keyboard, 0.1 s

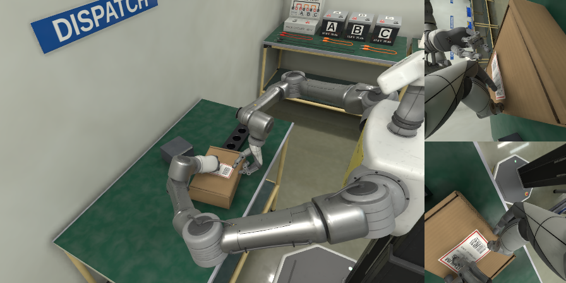R 80 836 798, -76 65 -7, 65 73 -21, 7, tips 16 35 135, 16 71 136, 7 46 78, -11 43 71. L -46 853 833, -9 68 73, -99 0 -13, 18, tips 15 -27 134, 16 -76 136, 7 -47 80, -11 -43 72. Base. Camera 939, -2 65 76, 100 3 0

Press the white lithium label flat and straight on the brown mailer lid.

R> d9 f8 s1 q3 x1
